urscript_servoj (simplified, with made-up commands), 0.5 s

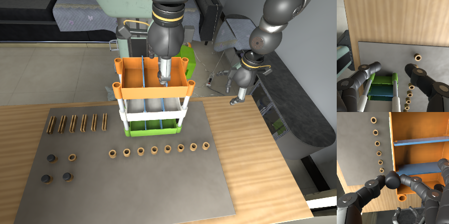R joints 129 1 -108 97 -68 39 7, 443 63 1144, -4 -1 -100, -100 1 4, 19, tips 0 -20 145, 23 77 145, 0 18 146, -23 78 145. L joints 123 66 -131 128 -74 4 -32, 400 338 987, 0 0 -100, 100 -1 0, 38, tips 0 29 145, 23 -103 129, 0 -27 147, -23 -102 129. Torso joints 783. Base. Camera 778 10 1458, -55 14 -82, 12 99 9
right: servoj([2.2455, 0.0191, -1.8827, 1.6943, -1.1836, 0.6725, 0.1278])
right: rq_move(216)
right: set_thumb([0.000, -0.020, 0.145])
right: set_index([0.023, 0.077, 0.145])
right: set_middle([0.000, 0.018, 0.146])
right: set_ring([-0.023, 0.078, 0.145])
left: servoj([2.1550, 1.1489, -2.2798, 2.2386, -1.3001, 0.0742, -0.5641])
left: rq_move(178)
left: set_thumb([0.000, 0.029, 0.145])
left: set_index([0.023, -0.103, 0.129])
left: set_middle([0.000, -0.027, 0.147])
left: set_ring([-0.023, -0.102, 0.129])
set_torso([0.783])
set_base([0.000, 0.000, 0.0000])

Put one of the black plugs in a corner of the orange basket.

right: servoj([2.2127, -0.2272, -1.8427, 1.4725, -1.1879, 0.6991, 0.1798])
right: rq_move(246)
right: set_thumb([0.000, -0.009, 0.141])
right: set_index([0.023, 0.078, 0.145])
right: set_middle([0.000, 0.002, 0.140])
right: set_ring([-0.023, 0.077, 0.145])
left: servoj([2.1539, 1.1431, -2.2779, 2.2392, -1.2991, 0.0758, -0.5586])
left: set_index([0.023, -0.102, 0.129])
set_base([0.000, 0.000, 0.0002])
